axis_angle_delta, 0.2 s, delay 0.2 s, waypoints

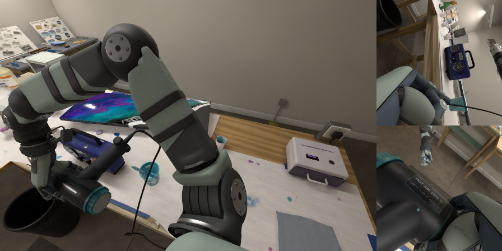R 435 -189 1155, -26 -27 -93, 6 95 -29, 59, tips 15 5 104, 19 83 106, 3 71 105, -12 67 104. L 276 95 954, -7 -90 43, -86 27 44, 0, tips 18 -37 68, 15 -39 104, 5 -37 62, -9 -34 55. Base. Head -71 44. Camera 59 -107 1567, 25 -67 -70, -94 -33 -2

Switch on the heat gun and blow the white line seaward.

right position: 1.1 -5.4 0.6; rotation: -0.92 0.03 -0.38 10.2; gripper: 4.3; thumb: 0.4 5.1 -1.8; index: -0.2 -2.6 0.2; middle: 0.1 -1.3 -0.2; ring: 0.1 -0.7 -0.1
left position: 0.0 0.0 0.0; rotation: 0.76 -0.63 0.18 0.4; thumb: 0.0 0.0 0.0; index: -0.1 -0.1 0.0; middle: 0.0 0.0 0.1; ring: 0.0 0.0 0.0
base: 0.0 0.0 0.0
head: 0.5 0.0
